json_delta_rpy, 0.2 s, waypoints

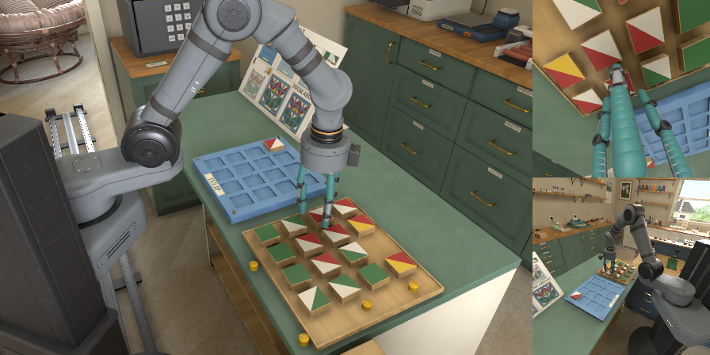R 331 -411 36, 0 0 -100, -91 41 0, 61. Base. Camera -411 -568 671, 76 29 -58, 36 -93 0

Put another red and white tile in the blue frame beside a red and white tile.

{"arm": {"position": {"x": 0.0, "y": 0.0, "z": 18.0}, "rotation": {"roll": 0.2, "pitch": 0.1, "yaw": -0.1}}, "base": {"forward": 0.3, "left": 0.4, "turn_left": 0.0}}
